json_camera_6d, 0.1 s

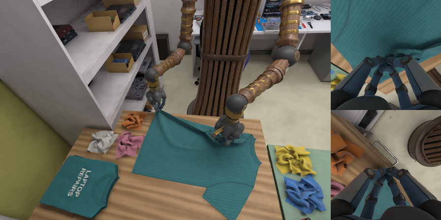R -49 -17 1181, 11 65 75, 98 6 -20, 1, tips 0 -11 181, 11 1 181, 0 10 182, -14 2 181. L 325 162 902, 11 67 74, -98 -7 20, 8, tips 0 16 178, 13 1 180, 1 -11 179, -13 1 178. Base. Camera 1699, -11 -66 -74
{"right": {"position": [-0.049, -0.017, 1.181], "rotation": [0.179, -0.753, 0.632, 0.977, 0.063, -0.203], "gripper": 0.001, "thumb": [0.000, -0.011, 0.181], "index": [0.011, 0.001, 0.181], "middle": [0.000, 0.010, 0.182], "ring": [-0.014, 0.002, 0.181]}, "left": {"position": [0.325, 0.162, 0.902], "rotation": [-0.185, 0.741, -0.646, -0.977, -0.066, 0.204], "gripper": 0.008, "thumb": [0.000, 0.016, 0.178], "index": [0.013, 0.001, 0.180], "middle": [0.001, -0.011, 0.179], "ring": [-0.013, 0.001, 0.178]}, "base": [0.000, 0.000, 0.000]}

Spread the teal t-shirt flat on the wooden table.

{"right": {"position": [-0.049, -0.017, 1.181], "rotation": [0.180, -0.753, 0.633, 0.977, 0.063, -0.202], "gripper": 0.000, "thumb": [0.000, 0.006, 0.171], "index": [-0.012, 0.000, 0.166], "middle": [0.000, -0.014, 0.167], "ring": [0.011, 0.000, 0.167]}, "left": {"position": [0.334, 0.130, 0.897], "rotation": [-0.184, 0.747, -0.639, -0.976, -0.063, 0.207], "gripper": 0.000, "thumb": [0.000, 0.006, 0.172], "index": [-0.008, 0.000, 0.167], "middle": [0.000, 0.008, 0.167], "ring": [0.005, 0.000, 0.168]}, "base": [0.000, 0.000, 0.000]}
